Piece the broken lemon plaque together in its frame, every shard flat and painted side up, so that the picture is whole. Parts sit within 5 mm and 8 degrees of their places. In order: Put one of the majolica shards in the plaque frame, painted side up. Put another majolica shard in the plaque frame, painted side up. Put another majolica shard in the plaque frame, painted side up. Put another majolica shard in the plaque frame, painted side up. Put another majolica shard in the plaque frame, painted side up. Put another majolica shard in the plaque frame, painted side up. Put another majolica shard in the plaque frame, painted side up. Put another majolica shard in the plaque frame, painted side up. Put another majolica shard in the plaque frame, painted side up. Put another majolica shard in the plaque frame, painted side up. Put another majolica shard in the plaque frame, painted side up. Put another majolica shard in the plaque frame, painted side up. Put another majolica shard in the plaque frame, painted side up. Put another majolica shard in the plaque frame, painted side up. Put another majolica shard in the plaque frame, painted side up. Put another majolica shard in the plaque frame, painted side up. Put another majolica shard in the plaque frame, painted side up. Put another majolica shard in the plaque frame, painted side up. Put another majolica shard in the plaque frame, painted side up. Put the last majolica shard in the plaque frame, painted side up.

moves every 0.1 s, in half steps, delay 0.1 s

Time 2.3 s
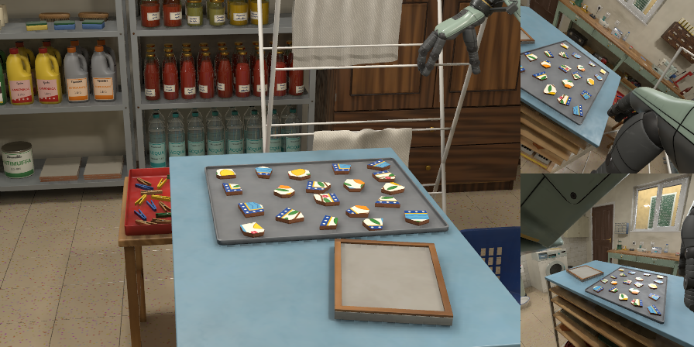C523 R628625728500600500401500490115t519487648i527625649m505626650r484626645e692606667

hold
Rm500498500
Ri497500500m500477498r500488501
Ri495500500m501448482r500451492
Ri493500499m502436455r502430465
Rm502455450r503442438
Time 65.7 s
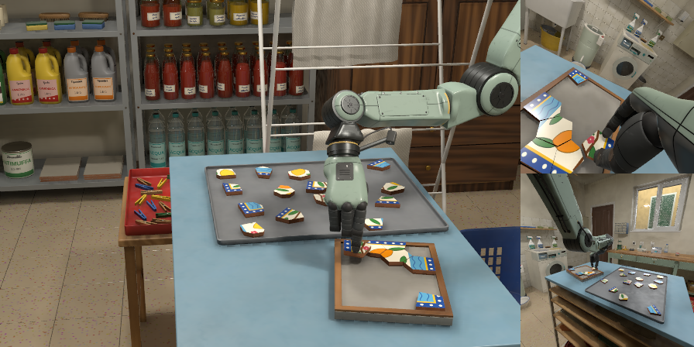C523 R552672574508600500490501401013t519533649i521575651m509554576r486551567e626611633

R496504498498498494500
R492508496498498490500
R494510498
R498510500
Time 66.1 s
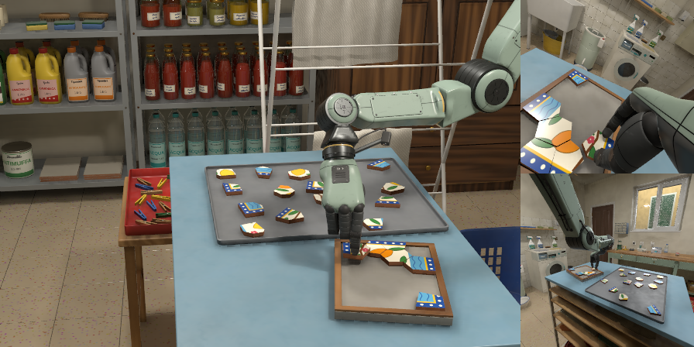C523 R551673573513599499491500400013t519533649i521575651m509554576r486551567e623609633

R500510500
R500508500
R500508502
R498510504
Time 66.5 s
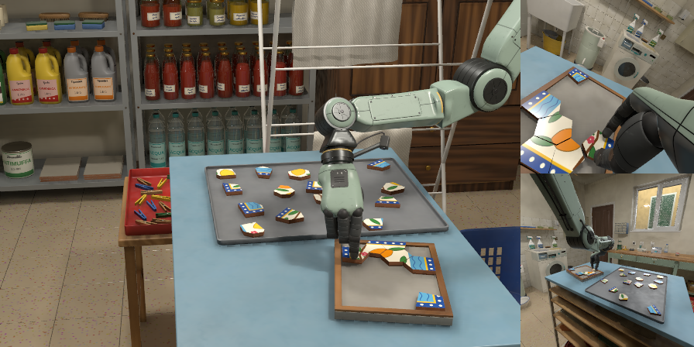C523 R551675573513599499491500400013t519533649i521575651m509554576r486551567e622608632

R498506506
R498502506
hold
hold
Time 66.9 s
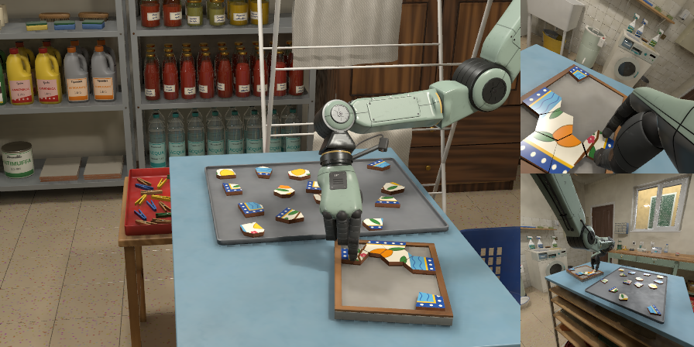C523 R550676574513599499491500400013t519533649i521575651m509554576r486551567e622608633

hold
Rt502517495i503483494m500499501r500500501
Rt501510497i501492497m500498505r500498505
R500500500t500502499i500501499m499499510r500497509
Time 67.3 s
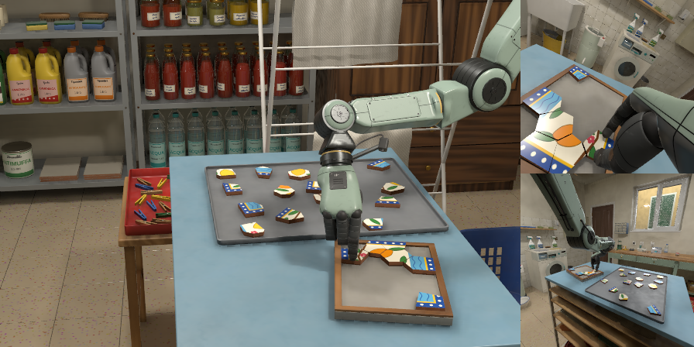C523 R550676574513599499491500400012t519533649i521575651m509554577r486551568e622608633

Rt500499500i499505500m499499511r500500508
Ri499505500r500500507
Rt500498500r500499504
Ri500501500m500500502
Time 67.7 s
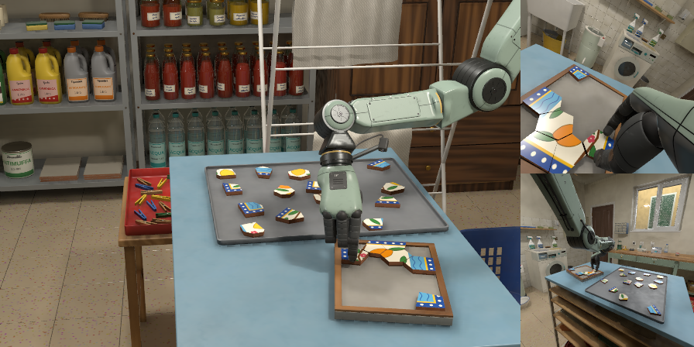C523 R550676574513599499491500400015t519533649i520581650m508552588r486549578e621608633

hold
R500494500i500499500
R500482500
R502472506t500497500i499503500
R506470516t500495500i499504500
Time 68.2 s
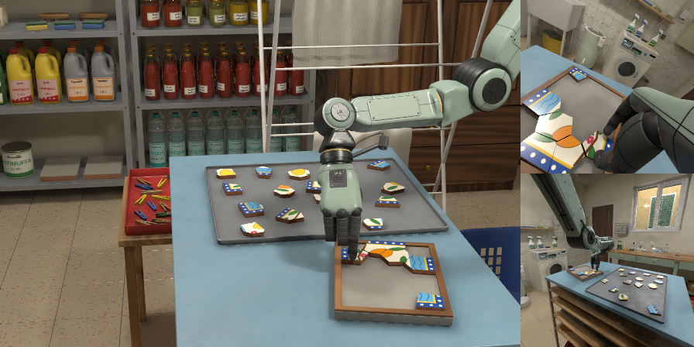C523 R550674574512599499491500400015t519532649i520581650m508552590r486548580e622608633

R513478532500496500500
R521490551500492500500
R530498573500490500500
R536502591500488500500
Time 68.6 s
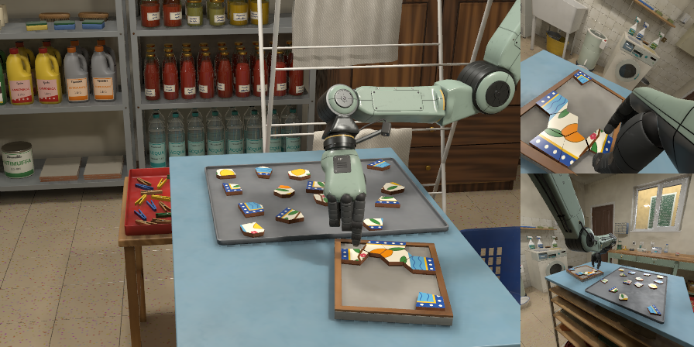C523 R553670581512599499494500400022t519527649i520584650m508552590r486548580e625611636

R541502599500488502500
R543500601500488502500
R538506593502488502500
R532514581502488500500
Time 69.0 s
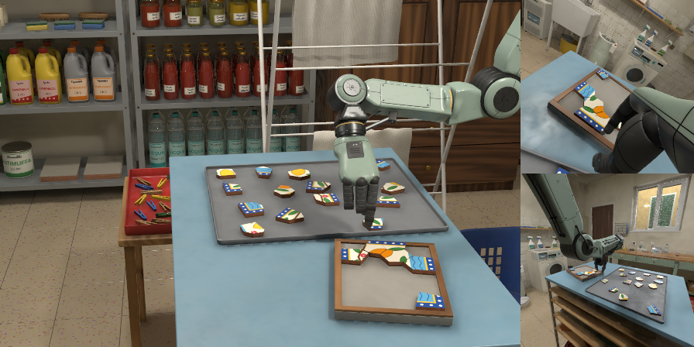C523 R561670602509600499502499400022t519527649i520584650m508552590r486548580e635617645

R524518561502490500500
R515518540
R509516520
R504508508500498498500
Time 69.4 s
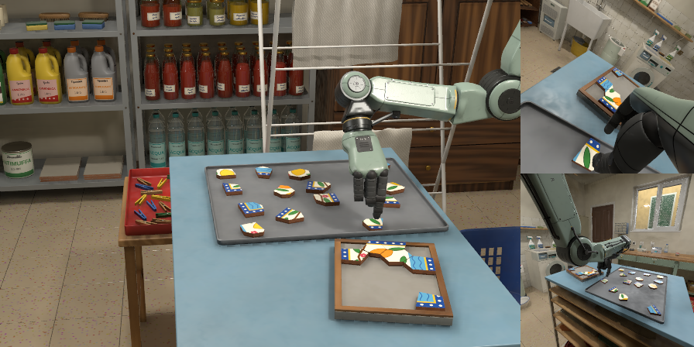C523 R566673616508600500508499400022t519527649i520584650m508552590r486548580e640619649

hold
hold
hold
R500510500
